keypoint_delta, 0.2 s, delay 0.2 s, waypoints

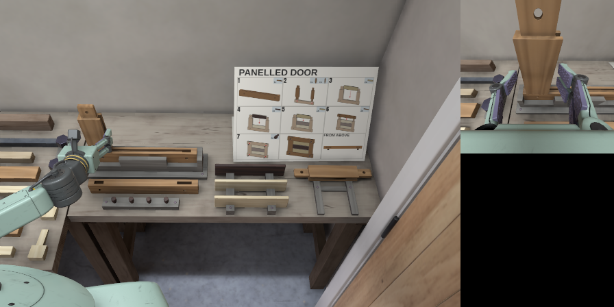R -358 899 708, 0 42 91, 100 0 0, 74. Base. Camera 1078, 2 81 59, 100 -2 0

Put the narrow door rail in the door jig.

R522490485490529483502511497 B500500500
